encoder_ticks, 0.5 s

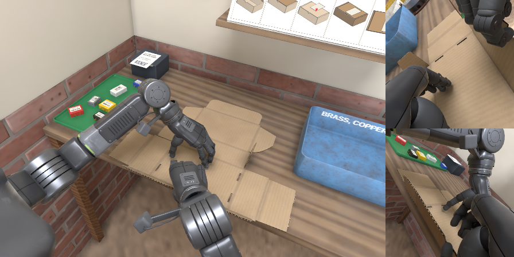R joints 40 15 -33 129 22 -84 18, 479 -14 62, 31 21 -93, 76 52 37, 15, tips 17 26 107, 17 69 108, 6 43 74, -10 40 67, -21 39 59. L joints 73 6 -36 61 67 -88 -53, 611 6 24, 5 0 -100, -4 100 0, 87, tips 20 5 124, 21 -98 127, 6 -96 127, -13 -102 122, -27 -100 105. Torso joints 179. Base. Camera 124 -168 614, 69 24 -68, 37 -93 4
2508,2223,1669,3518,2301,1092,2250,15,17,26,107,17,69,108,6,43,74,-10,40,67,-21,39,59,2880,2115,1633,2739,2813,1041,1445,87,20,5,124,21,-98,127,6,-96,127,-13,-102,122,-27,-100,105,179,0,0,2048

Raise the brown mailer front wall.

2452,2238,1653,3526,2264,1136,2250,15,16,26,106,17,68,107,5,44,74,-10,41,66,-21,39,60,2882,2113,1633,2738,2813,1040,1447,93,15,8,124,21,-102,125,4,-102,125,-12,-101,122,-28,-101,104,180,0,0,2048
